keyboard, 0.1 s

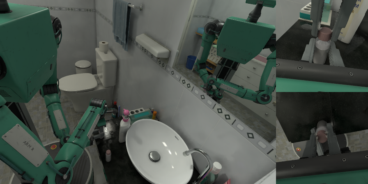R -139 767 604, 4 100 3, 42 1 -91, 23. L -137 806 605, 82 17 54, 55 1 -84, 29. Base. Camera 852, 8 60 80, 99 -13 0

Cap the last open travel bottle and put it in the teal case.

R> e11 x10 L> w1 q1 x10
